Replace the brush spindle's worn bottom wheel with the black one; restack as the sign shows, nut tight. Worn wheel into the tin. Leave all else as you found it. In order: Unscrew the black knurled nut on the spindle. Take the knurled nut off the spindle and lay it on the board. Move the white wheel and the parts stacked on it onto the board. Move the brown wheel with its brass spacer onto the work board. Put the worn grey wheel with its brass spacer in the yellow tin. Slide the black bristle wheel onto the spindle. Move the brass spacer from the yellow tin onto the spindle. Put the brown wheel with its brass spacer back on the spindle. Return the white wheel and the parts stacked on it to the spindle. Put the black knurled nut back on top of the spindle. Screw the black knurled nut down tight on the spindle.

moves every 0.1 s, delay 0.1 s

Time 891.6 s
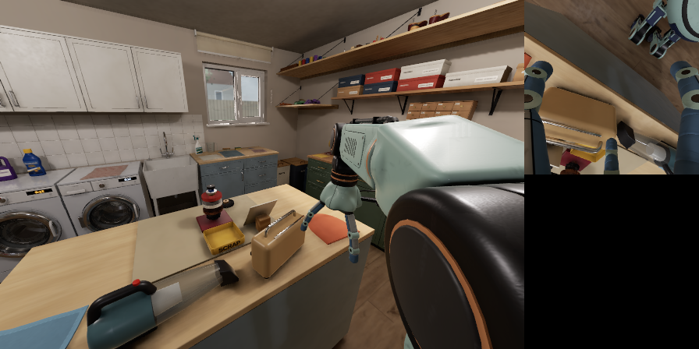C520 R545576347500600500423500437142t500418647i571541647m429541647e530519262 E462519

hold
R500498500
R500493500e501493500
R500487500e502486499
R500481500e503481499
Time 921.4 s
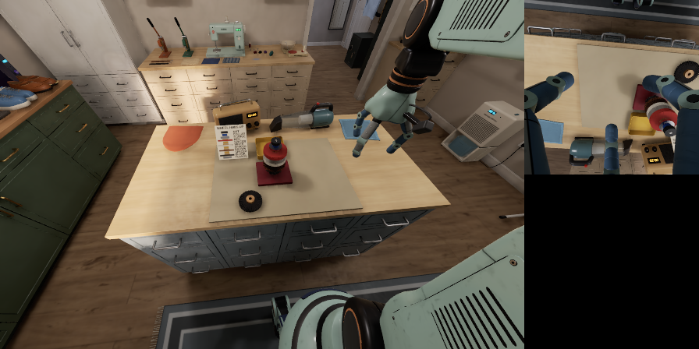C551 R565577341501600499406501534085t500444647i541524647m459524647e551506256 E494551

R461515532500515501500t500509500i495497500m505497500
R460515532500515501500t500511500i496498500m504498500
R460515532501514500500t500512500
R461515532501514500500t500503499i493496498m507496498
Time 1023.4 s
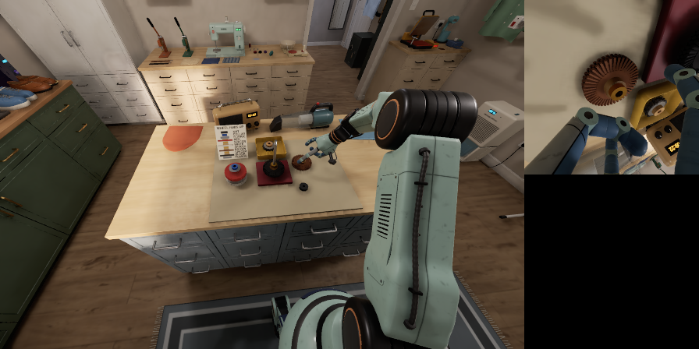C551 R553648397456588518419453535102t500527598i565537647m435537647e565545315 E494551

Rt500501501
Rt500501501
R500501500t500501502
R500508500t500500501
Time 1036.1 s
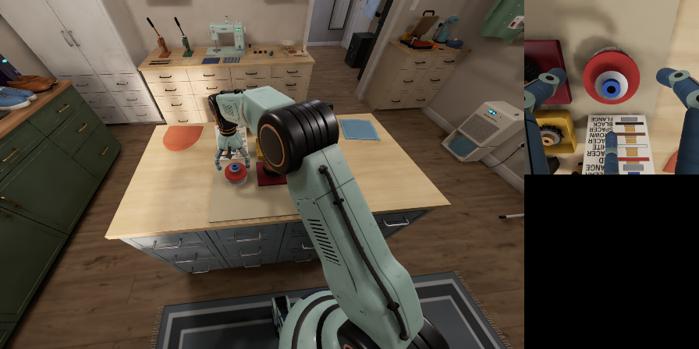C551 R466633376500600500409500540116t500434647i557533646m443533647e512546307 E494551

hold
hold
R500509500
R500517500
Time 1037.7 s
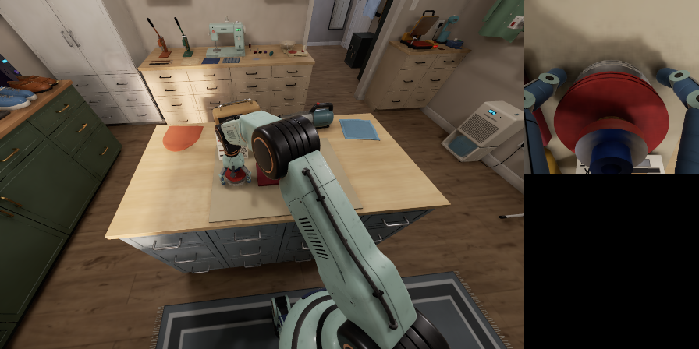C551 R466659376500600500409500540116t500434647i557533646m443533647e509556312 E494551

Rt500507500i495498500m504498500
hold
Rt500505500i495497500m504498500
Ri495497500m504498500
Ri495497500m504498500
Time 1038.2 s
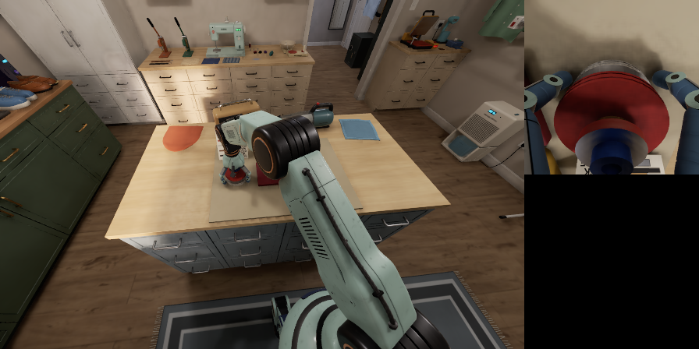C551 R466659376500600500409500540105t500440647i552530646m446531647e509556312 E494551

Rt500501500i495497500m504498500
Rt500502500i495497500m505498500
Rt500503500i499500500m505497500
Rt500504500m501500500
hold
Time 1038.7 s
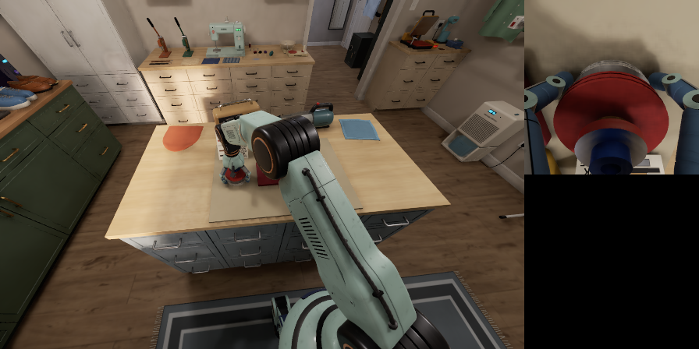C551 R466659376500600500409500540098t500443647i549529646m451529646e509556312 E494551

Rt500500499i497498500m503498500
Rt500504500i491494500m509494500
Rt500509499i485491499m515491499
Rt500511500i483491499m517490499
Rt500511500m516491499
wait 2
R500490500
R501479500
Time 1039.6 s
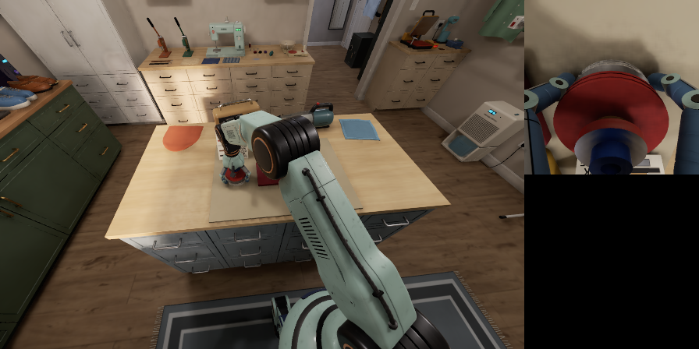C551 R466658376500600500409500540095t500444647i547527646m452528646e509556312 E494551

R504466501
R508456501
R514452502
R519452503
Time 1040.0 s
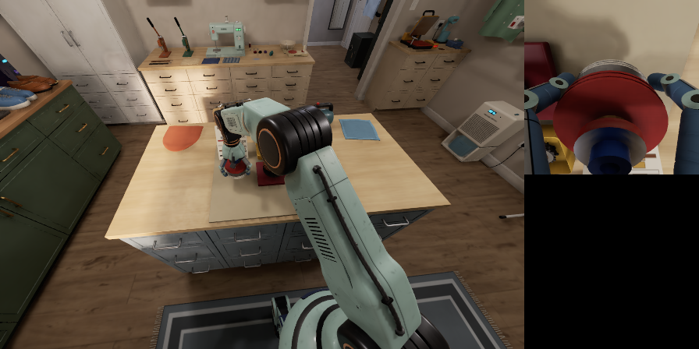C551 R469640377500600500409500540095t500444647i547527646m452528646e513547308 E494551

R522452503
R521453503
R522452503
R523454503
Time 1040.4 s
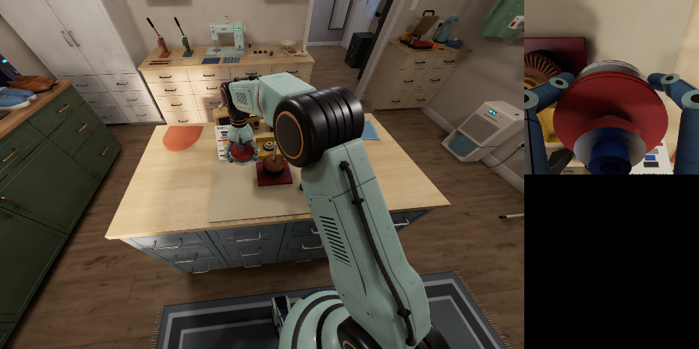C551 R478623378500600500409500540095t500444647i547527646m452527646e518540305 E494551

R526454503
R530458503
R536464504
R542472506
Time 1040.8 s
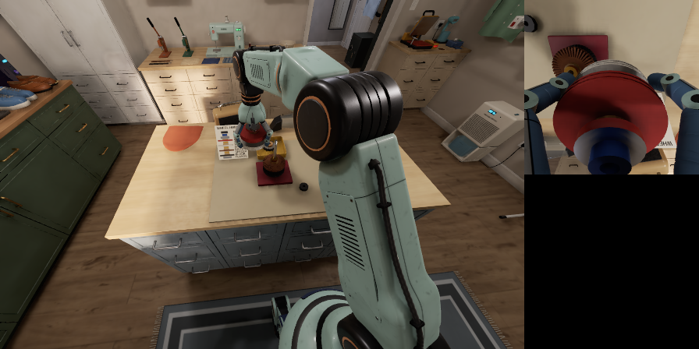C551 R492603380500600500408500540095t500444647i547527646m452527646e527531301 E494551

R546486506
R544499506
R529511503
R512516501
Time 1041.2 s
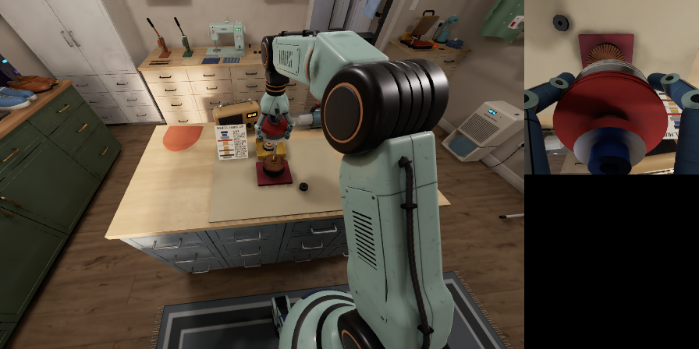C551 R508601382499600500408500540095t500444647i547527646m452527646e534529300 E494551

R502512500
hold
hold
hold
R501500500
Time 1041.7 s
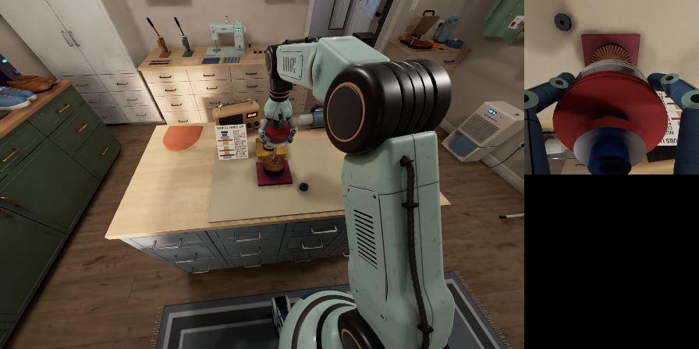C551 R509604382500600500409500540095t500444647i547527646m452527646e534529300 E494551

R501501500
R501501500
R500502500
R500503500
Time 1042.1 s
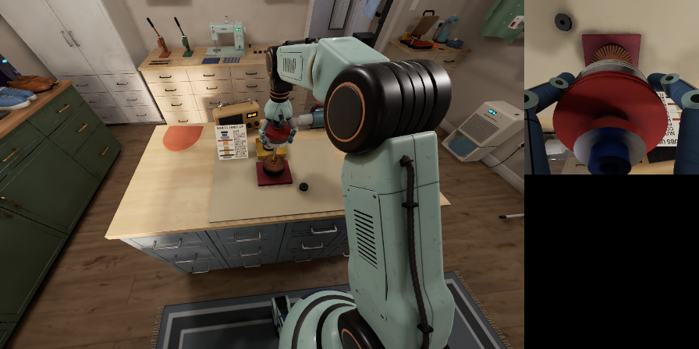C551 R510605382500600500409500540095t500444647i547527646m452527646e534529300 E494551

R500503500
R500503500
R500504500
R500504500
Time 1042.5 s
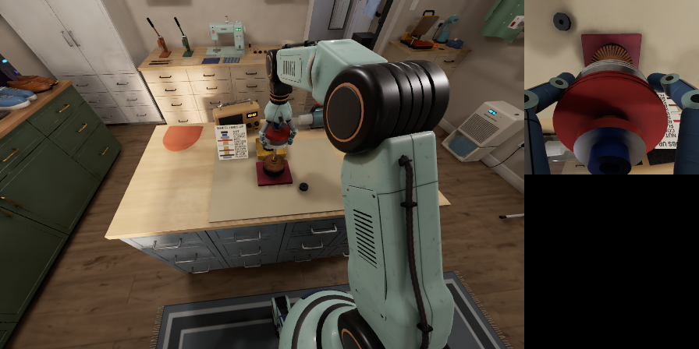C551 R510607382500600500409500540095t500444647i547527646m452527646e534529301 E494551

R500504500
R500504499i485492499m517493499
R500505499
R500504500
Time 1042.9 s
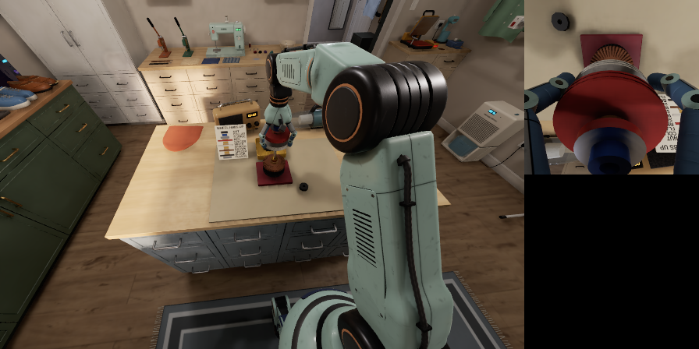C551 R510609382500600500409500540095t500444647i547527647m452528646e534530301 E494551

R500504500
R500504500
R500505500
R500505500m515491499
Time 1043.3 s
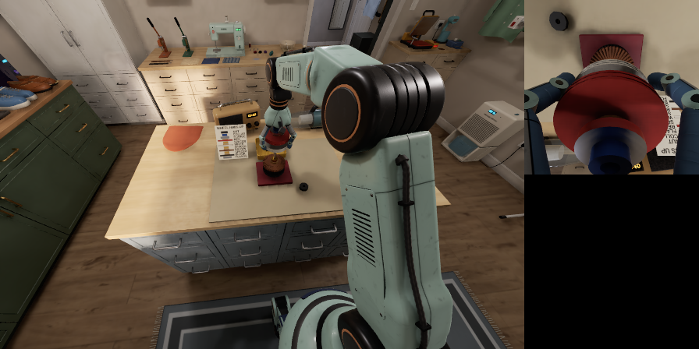C551 R510612382500600500409500540095t500444647i548527647m452528646e534530302 E494551

R500504500
R500504499
R500504499
R500504500
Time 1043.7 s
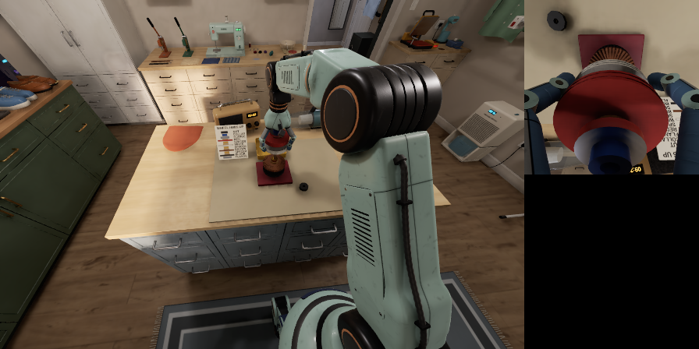C551 R510614382500600500409500540095t500444647i548527647m452528646e534531302 E494551

R500505500
R500505500
R500504500
R501502500
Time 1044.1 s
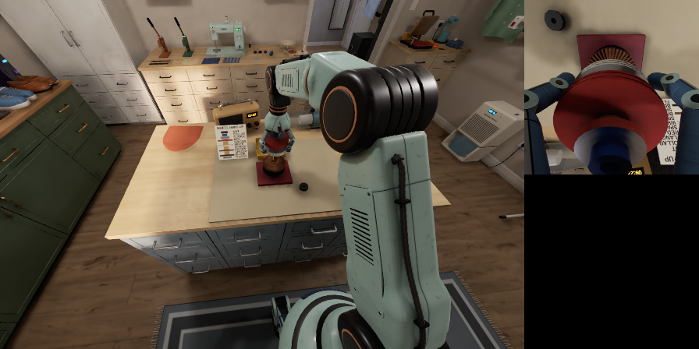C551 R510617382500600500409500540095t500444647i548527647m452528646e534531303 E494551

hold
R500499499
hold
Ri484493499
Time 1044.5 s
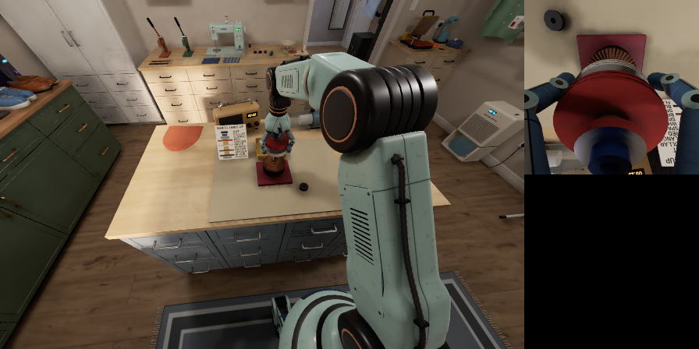C551 R510617382500600500409500540095t500444647i548527647m452528646e534531303 E494551

R500502500
R500506500
R500509500
R500510500
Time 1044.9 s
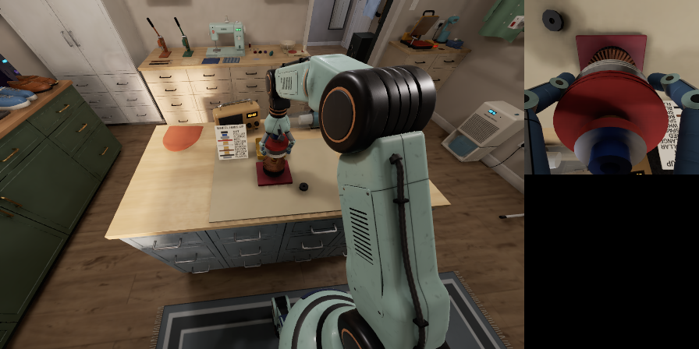C551 R510619382500600500409500540095t500444647i547527647m452528646e534532303 E494551

R500511500
R500511500
R500511500
R500511499
